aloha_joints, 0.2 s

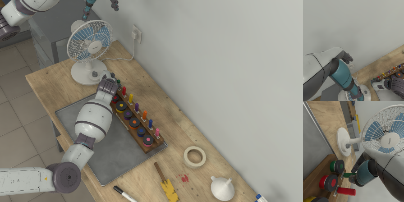R joints 61 16 -53 69 60 -39 -69, 896 67 105, 70 4 -71, 2 100 8, 2, tips 23 42 154, 24 74 156, 9 54 85. L joints 91 15 -35 79 37 -110 32, 817 92 580, -1 0 -100, -100 0 1, 119, tips 21 14 152, 30 -130 154, 6 -130 154. Torso joints 561. Base. Camera 283 -814 1371, 44 43 -79, 79 -60 12
[1.587, 0.267, -0.611, 1.377, 0.642, -1.917, 0.552, 1.00, 0.021, 0.014, 0.152, 0.030, -0.130, 0.154, 0.006, -0.130, 0.154, 1.066, 0.280, -0.933, 1.210, 1.055, -0.677, -1.210, 0.02, 0.023, 0.042, 0.154, 0.024, 0.074, 0.156, 0.009, 0.054, 0.085, 0.561, 0.000, 0.000, 0.000]

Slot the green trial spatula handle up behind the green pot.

[1.586, 0.267, -0.611, 1.378, 0.642, -1.917, 0.553, 1.00, 0.021, 0.013, 0.152, 0.030, -0.130, 0.154, 0.006, -0.130, 0.154, 1.061, 0.280, -0.934, 1.208, 1.054, -0.673, -1.213, 0.00, 0.024, 0.048, 0.153, 0.025, 0.068, 0.154, 0.009, 0.054, 0.085, 0.562, 0.000, 0.000, 0.000]
